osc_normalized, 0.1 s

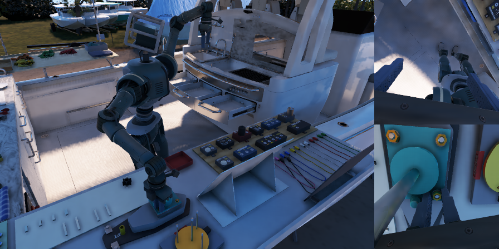R 374 -657 91, 0 0 -100, 93 -37 0, 18. L 312 276 536, 0 0 -100, 0 -100 0, 110. Base. Camera 689 -1257 865, -27 82 -51, 95 31 0

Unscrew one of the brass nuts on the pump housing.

[0.000, 0.000, 0.000, 0.000, 0.001, 0.207, 0.83, 0.000, 0.000, 0.000, 0.000, 0.000, 0.000, -1.00, 0.000, 0.000, 0.000]
